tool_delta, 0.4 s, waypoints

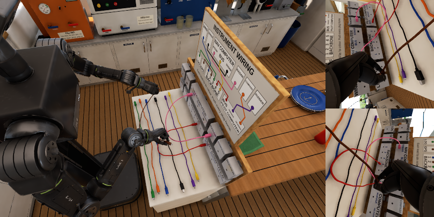R 13 725 313, 63 72 -30, 42 1 91, 2, tips 13 29 104, 13 50 106, 5 38 53, -8 36 47, -18 35 42. L -45 732 648, 43 72 54, -78 0 63, 2, tips 13 -30 104, 13 -50 106, 6 -38 52, -9 -36 47, -18 -35 43. Base. Camera 1661, -1 82 58, 100 1 0

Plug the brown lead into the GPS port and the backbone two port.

R516612506472500472498t503524490i505476489m500500500r500500500l501499501 L485461542524501524498t503476490i505524489m500500501r500500500l500500500 B500500500
